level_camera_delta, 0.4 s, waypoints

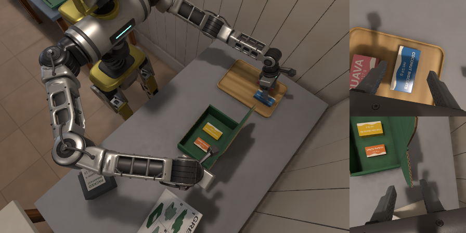R 95 684 78, 36 93 11, 76 -23 -61, 42. L 468 843 481, 32 91 -25, -61 0 -79, 72. Base. Camera 926, 0 92 38, 100 0 0

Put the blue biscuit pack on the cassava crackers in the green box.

R500500500 L500511499500500499503 B500500500
